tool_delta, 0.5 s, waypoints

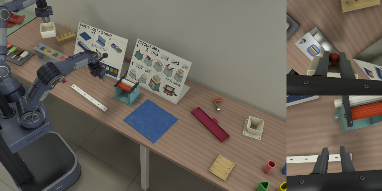R -269 1268 1263, 17 97 20, 78 -1 -63, 22. L -704 1198 1759, 0 100 0, 97 0 24, 20. Base. Camera 1468, -1 75 66, 100 1 0

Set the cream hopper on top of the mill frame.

R500500500 L500500500500500500480 B539352524
